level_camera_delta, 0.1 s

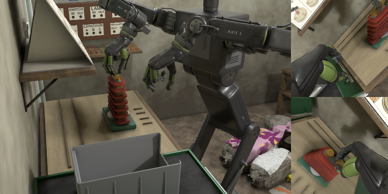R -117 411 1212, 0 100 -1, -84 0 -54, 12, tips 14 36 122, 23 57 123, 7 69 126, -10 41 57, -22 41 51. L 45 377 959, 0 100 1, 100 0 4, 35, tips 15 -22 125, 24 -72 125, 6 -72 125, -10 -40 66, -21 -39 60. Base. Camera 630, 0 40 92, 100 1 0

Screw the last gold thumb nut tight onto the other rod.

R496501503501540501488t501516494i499499499m498480491r499501499l500500500 L499500501500500500499t500500500i500501500m500500500r500500499l499500499 B500500500
